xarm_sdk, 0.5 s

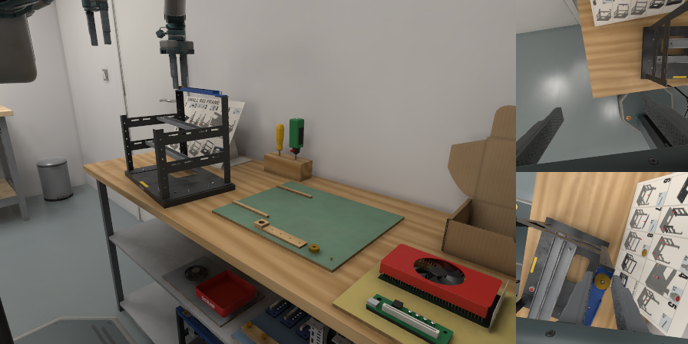R 652 122 1139, 0 0 -100, 99 12 0, 31. L 472 400 1306, 0 0 -100, 0 -100 0, 128. Base. Camera -77 -1057 1219, 67 68 -31, 71 -70 0
right.set_servo_cartesian([651.6, 121.7, 1138.7, -180.0, 0.0, 96.8])
right.set_gripper_position(207)
left.set_servo_cartesian([472.2, 400.5, 1306.1, 180.0, 0.1, 0.0])
left.set_gripper_position(850)
base.move(0.0, 0.0, 0.0)

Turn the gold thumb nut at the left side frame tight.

right.set_servo_cartesian([653.5, 122.6, 1138.6, -179.8, -0.1, 172.2])
left.set_servo_cartesian([472.3, 400.2, 1306.1, 180.0, 0.1, 0.0])
